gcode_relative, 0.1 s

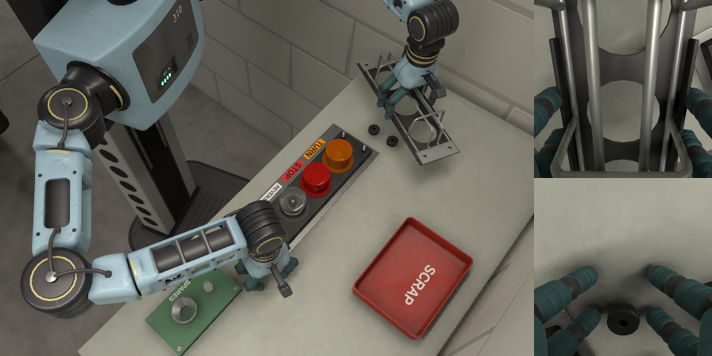R 431 -269 16, 0 0 -100, -63 -78 0, 36, tips 19 -26 131, 19 26 131, -19 26 131, -19 -26 131. L 571 182 98, -1 0 -100, -73 -69 1, 86, tips 19 51 132, 19 -51 132, -19 -51 133, -19 51 132. Base. Camera 596 -530 927, -24 44 -87, 91 40 -5

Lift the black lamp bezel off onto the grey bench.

T1 G91 G1 X0.0 Y0.0 Z0.0 A0.0 B0.0 C0.0 S36.2
T2 G91 G1 X5.0 Y9.8 Z-6.1 A0.0 B0.1 C2.3 S71.1
